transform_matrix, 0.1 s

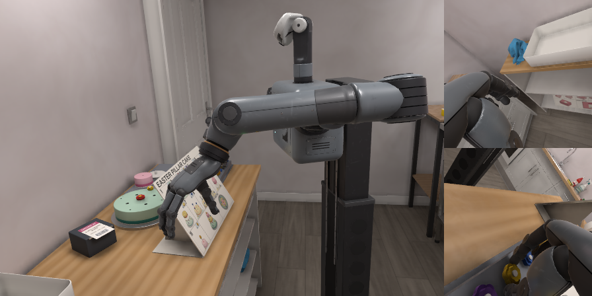R 298 -612 53, 18 9 -98, -10 99 7, 14, tips 15 25 123, 25 66 126, 6 44 73, -13 40 65. L 463 462 327, 0 0 -100, -91 -42 0, 96, tips 17 13 122, 29 -106 123, 6 -107 125, -18 -107 121. Base. Camera 443 1119 671, -9 -95 -29, -99 11 -8
right matrix: -0.978 -0.102 0.181 0.298 -0.087 0.992 0.087 -0.612 -0.189 0.069 -0.980 0.053; gripper: 0.014; thumb: 0.015 0.025 0.123; index: 0.025 0.066 0.126; middle: 0.006 0.044 0.073; ring: -0.013 0.040 0.065
left matrix: 0.423 -0.906 0.001 0.463 -0.906 -0.423 0.003 0.462 -0.002 -0.003 -1.000 0.327; gripper: 0.096; thumb: 0.017 0.013 0.122; index: 0.029 -0.106 0.123; middle: 0.006 -0.107 0.125; ring: -0.018 -0.107 0.121
base: 0.000 0.000 0.000

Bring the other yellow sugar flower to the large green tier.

right matrix: -0.978 -0.102 0.181 0.298 -0.087 0.992 0.088 -0.612 -0.188 0.070 -0.980 0.051; gripper: 0.023; thumb: 0.017 0.017 0.123; index: 0.026 0.073 0.125
left matrix: 0.423 -0.906 0.002 0.463 -0.906 -0.423 0.004 0.462 -0.003 -0.003 -1.000 0.327
